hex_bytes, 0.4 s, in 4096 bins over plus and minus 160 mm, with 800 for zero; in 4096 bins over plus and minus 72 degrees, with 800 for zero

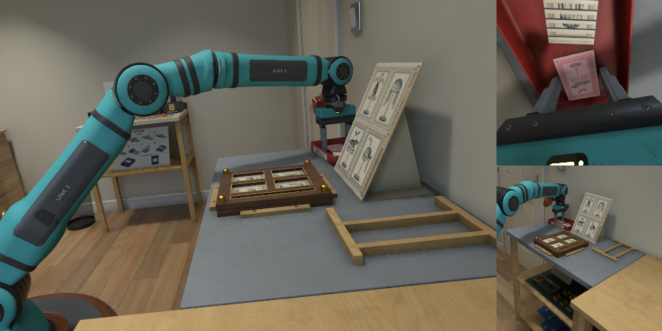R 247 274 1044, 0 100 0, -99 0 -13, 65. Camera 293, -3 28 96, 99 11 0

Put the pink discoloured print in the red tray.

7D9906594800800800689
